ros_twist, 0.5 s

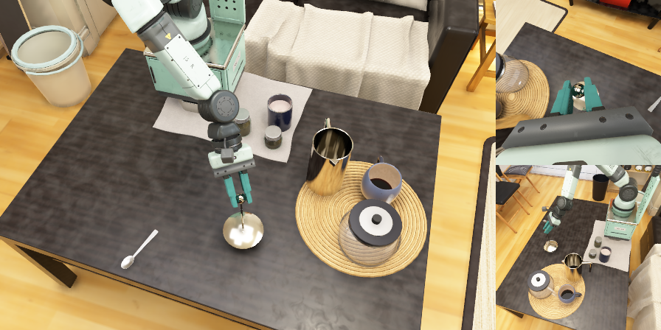R 482 292 208, 54 36 -76, 56 -83 0, 24. Camera 923 465 1047, -53 -18 -83, -28 96 -3

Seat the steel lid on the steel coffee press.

twist: {linear: {x: -0.035, y: 0.028, z: 0.183}, angular: {x: 0.00, y: 0.00, z: 0.08}}
gripper: {position: 0.000}
